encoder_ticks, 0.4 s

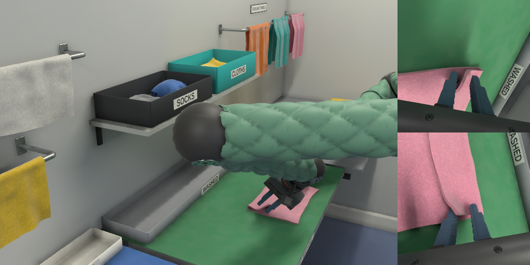R joints 56 64 -88 138 22 -52 172, 565 -161 29, 56 41 -72, 79 0 62, 22. L joints 93 34 -127 137 25 -76 29, 571 70 29, 62 -9 -78, 79 0 62, 22. Torso joints 651. Base. Camera 206 1148 684, 46 -82 -34, -88 -48 -1
2682,2780,1043,3624,2302,1462,4010,22,3109,2440,603,3603,2330,1187,2383,22,651,0,0,2048

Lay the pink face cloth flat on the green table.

2635,2804,1107,3654,2325,1447,3981,22,3122,2445,609,3634,2342,1166,2388,22,651,0,0,2048
